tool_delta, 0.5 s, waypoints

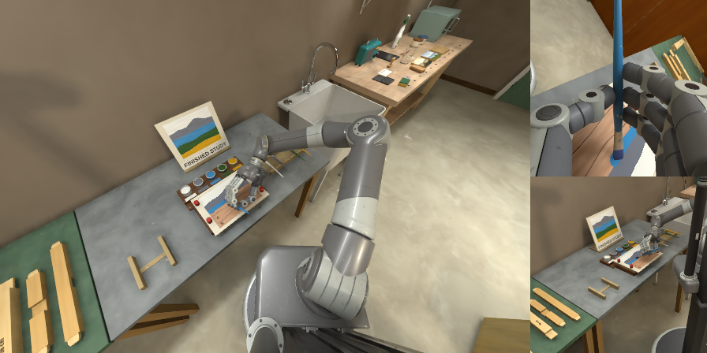R -116 651 330, -42 38 -82, -76 -65 9, 5, tips 0 -15 174, 30 11 177, 0 13 178, -30 15 178. Base. Camera 778, 0 81 58, 100 0 0

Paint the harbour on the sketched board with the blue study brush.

R501453421500499501495t500538477i500480489m500478489r500472486 B501500500
